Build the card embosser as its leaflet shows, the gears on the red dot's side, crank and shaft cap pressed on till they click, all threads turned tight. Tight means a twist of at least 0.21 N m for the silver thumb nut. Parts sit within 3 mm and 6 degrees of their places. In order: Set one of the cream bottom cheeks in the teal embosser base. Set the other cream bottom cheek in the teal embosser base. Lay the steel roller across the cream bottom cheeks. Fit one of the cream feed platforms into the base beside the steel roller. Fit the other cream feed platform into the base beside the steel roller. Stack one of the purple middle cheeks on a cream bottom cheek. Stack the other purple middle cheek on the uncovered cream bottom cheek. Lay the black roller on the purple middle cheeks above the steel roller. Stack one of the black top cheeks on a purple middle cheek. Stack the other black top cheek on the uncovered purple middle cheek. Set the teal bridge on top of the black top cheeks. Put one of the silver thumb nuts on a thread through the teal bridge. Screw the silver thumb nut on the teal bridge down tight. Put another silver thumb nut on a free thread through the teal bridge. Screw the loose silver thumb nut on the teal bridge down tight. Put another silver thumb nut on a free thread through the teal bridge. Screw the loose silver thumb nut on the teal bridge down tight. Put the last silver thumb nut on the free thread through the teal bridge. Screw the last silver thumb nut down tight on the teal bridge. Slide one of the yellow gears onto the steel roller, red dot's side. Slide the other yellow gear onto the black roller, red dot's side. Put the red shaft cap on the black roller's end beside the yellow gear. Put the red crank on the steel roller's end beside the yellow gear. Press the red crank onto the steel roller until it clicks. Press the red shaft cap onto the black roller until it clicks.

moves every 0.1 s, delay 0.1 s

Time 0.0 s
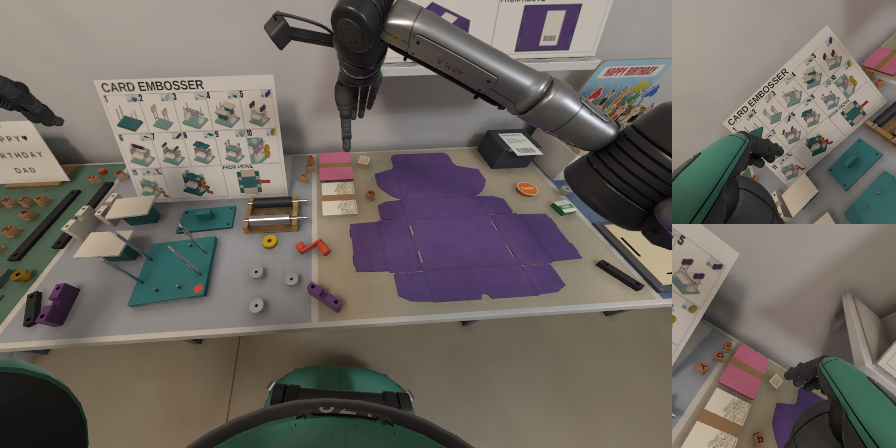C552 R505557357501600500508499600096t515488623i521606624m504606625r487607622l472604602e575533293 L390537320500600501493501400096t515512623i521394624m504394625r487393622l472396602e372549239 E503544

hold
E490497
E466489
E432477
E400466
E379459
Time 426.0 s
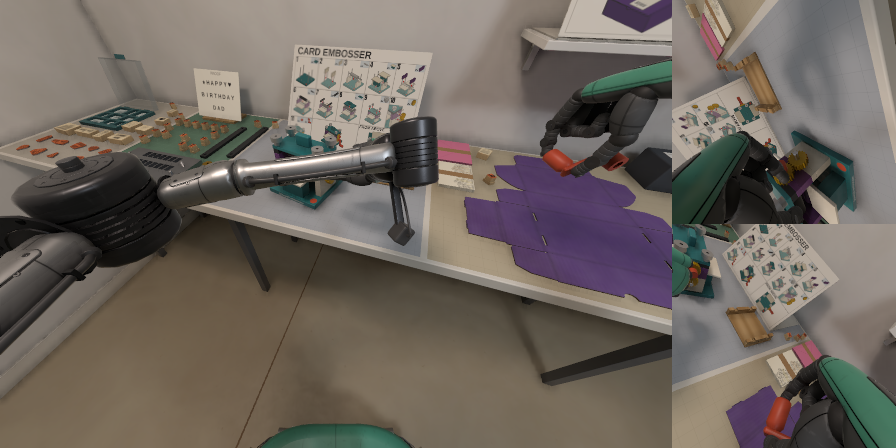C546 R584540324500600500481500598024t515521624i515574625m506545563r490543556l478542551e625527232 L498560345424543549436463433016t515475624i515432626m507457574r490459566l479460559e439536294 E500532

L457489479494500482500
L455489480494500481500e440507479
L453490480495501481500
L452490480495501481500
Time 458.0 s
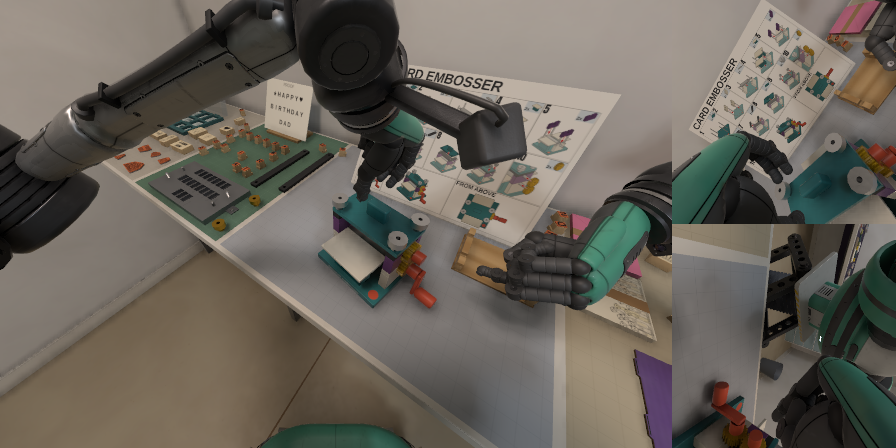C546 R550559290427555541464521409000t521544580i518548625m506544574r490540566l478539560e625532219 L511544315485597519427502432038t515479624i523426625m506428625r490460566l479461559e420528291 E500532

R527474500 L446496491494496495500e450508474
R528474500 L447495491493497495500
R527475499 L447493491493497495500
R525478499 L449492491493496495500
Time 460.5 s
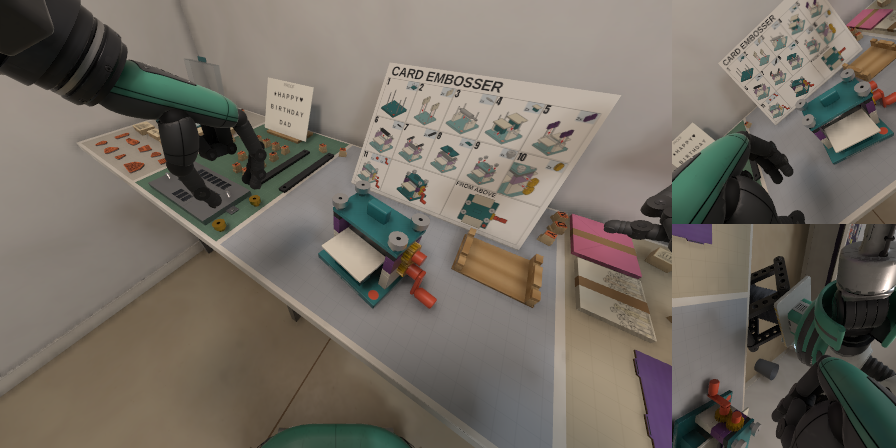C546 R572539289427555541464520409000t521544580i518548625m506544574r490540566l478539560e626532217 L466538306500600500435500424037t515479624i523428625m506428625r490460566l479461559e382534263 E500532

done
